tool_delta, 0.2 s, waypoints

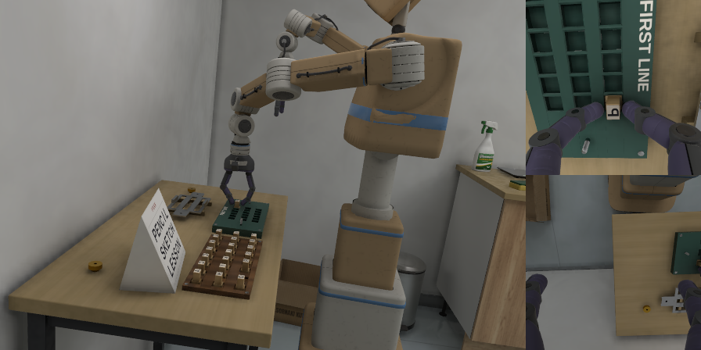R 73 136 1586, 0 100 0, -16 0 -99, 126, tips 0 -74 146, 0 74 147. L -36 401 1321, 5 100 0, -100 5 8, 18, tips 0 17 146, 0 -17 147. Base. Camera 443, 2 23 97, 99 -11 0

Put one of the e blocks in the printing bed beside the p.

R500500500 L505498480500500500503t500502500i500499500 B500500500
